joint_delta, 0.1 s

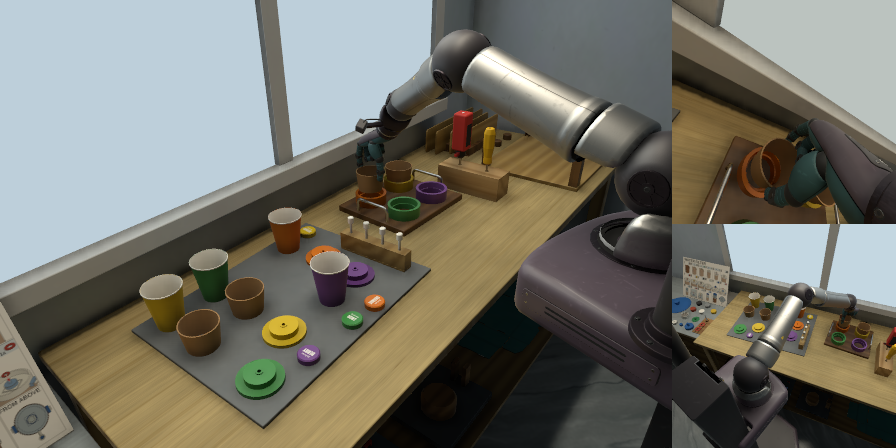R joints -8 73 -33 51 -119 -31 140, 802 -47 108, 0 0 -100, 100 2 0, 47, tips 15 4 125, 15 89 125, 6 45 63, -10 43 56, -22 42 51. Torso joints 731. Base. Camera -215 655 645, 76 -43 -49, -52 -85 -5

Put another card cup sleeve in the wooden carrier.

R501501502502502503496485t500509500i500491500m500500500r500500500l501500500 B500500500
